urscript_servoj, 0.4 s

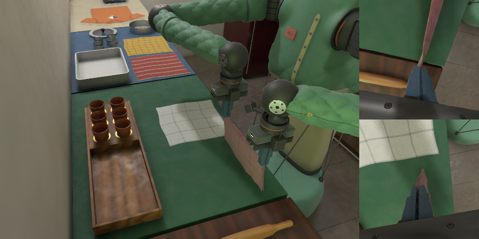R joints 87 16 -87 112 -92 93 15, 590 152 147, 0 0 -100, -99 14 0, 2. L joints 89 72 -88 123 90 -91 -48, 624 388 147, 0 0 -100, -99 15 0, 2. Torso joints 567. Base. Camera 1077 771 709, -35 -71 -61, -90 44 0
servoj([1.5244, 0.2719, -1.5181, 1.9580, -1.6051, 1.6216, 0.2550]) # right
rq_move(250) # right
servoj([1.5477, 1.2613, -1.5345, 2.1463, 1.5659, -1.5833, -0.8345]) # left
rq_move(251) # left
set_torso([0.567])
set_base([0.000, 0.000, 0.0000])

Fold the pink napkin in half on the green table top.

servoj([1.4757, 0.2874, -1.5620, 1.8298, -1.6722, 1.5725, 0.1132]) # right
rq_move(246) # right
servoj([1.4835, 1.1514, -1.5620, 1.9950, 1.5001, -1.5156, -0.8742]) # left
rq_move(255) # left
set_torso([0.569])
set_base([0.000, 0.000, 0.0006])
